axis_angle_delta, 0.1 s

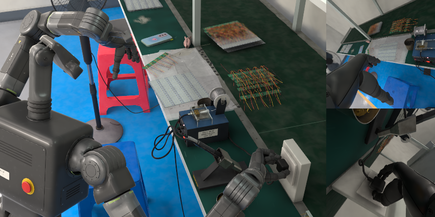R 423 -622 110, 74 -64 -21, 64 77 -8, 40, tips 20 23 123, 24 79 126, 7 78 125, -10 42 59, -22 41 52. L 429 -75 291, 0 0 -100, -100 0 0, 96, tips 15 12 123, 21 -106 124, 4 -106 125, -13 -107 122, -28 -104 102. Camera -508 -830 999, 67 44 -59, 53 -85 -4

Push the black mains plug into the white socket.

right position: 0.3 -0.2 0.0; rotation: 0.35 -0.12 0.93 0.3; gripper: 5.2; thumb: -0.7 -1.4 0.2; index: 0.0 -0.1 0.0; middle: -0.1 0.0 0.0; ring: 0.0 -0.1 0.6; little: 0.1 -0.1 0.5
left position: 0.0 0.0 0.0; rotation: 0.04 -1.00 0.02 0.1
